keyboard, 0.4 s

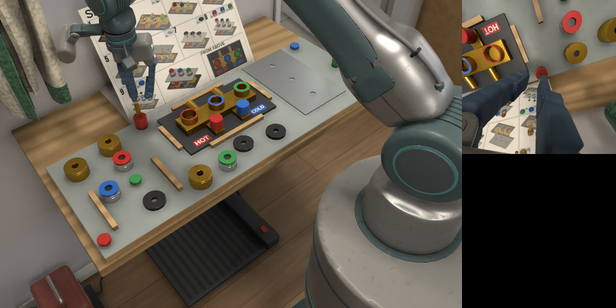R -246 644 802, 1 100 1, -100 1 -4, 19. Camera 773, -3 73 68, 100 4 0

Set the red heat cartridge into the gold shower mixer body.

> a12 f9 w1 q6
